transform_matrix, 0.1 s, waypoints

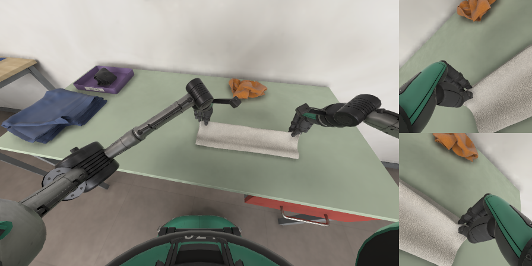R 461 -377 865, -7 1 -100, 98 -17 -7, 0, tips 14 36 124, 22 50 125, 2 50 126, -12 47 122, -28 49 109. L 517 -30 866, -8 2 -100, -98 17 8, 0, tips 16 -39 125, 21 -54 126, 2 -50 126, -13 -47 122, -28 -49 109. Base. Head 0 46. Camera 132 0 1289, 60 0 -80, 0 -100 0
right matrix: 0.166 0.984 -0.068 0.461 0.986 -0.165 0.013 -0.377 0.002 -0.069 -0.998 0.865; gripper: 0.000; thumb: 0.014 0.036 0.124; index: 0.022 0.050 0.125; middle: 0.002 0.050 0.126; ring: -0.012 0.047 0.122; little: -0.028 0.049 0.109
left matrix: -0.172 -0.982 -0.076 0.517 -0.985 0.171 0.017 -0.030 -0.004 0.078 -0.997 0.866; gripper: 0.000; thumb: 0.016 -0.039 0.125; index: 0.021 -0.054 0.126; middle: 0.002 -0.050 0.126; ring: -0.013 -0.047 0.122; little: -0.028 -0.049 0.109
base: 0.000 0.000 0.000
head: 0.000 0.798

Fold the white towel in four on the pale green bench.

right matrix: 0.166 0.985 -0.048 0.444 0.986 -0.166 0.016 -0.375 0.008 -0.050 -0.999 0.881; thumb: 0.022 0.081 0.098; index: 0.018 0.024 0.112; middle: 0.006 0.037 0.118
left matrix: -0.171 -0.984 -0.051 0.505 -0.985 0.171 0.012 -0.027 -0.003 0.052 -0.999 0.882; thumb: 0.021 -0.084 0.097; index: 0.019 -0.027 0.112; middle: 0.005 -0.036 0.118; ring: -0.013 -0.046 0.122; little: -0.027 -0.049 0.109
base: 0.000 0.000 0.001
head: 0.004 0.797
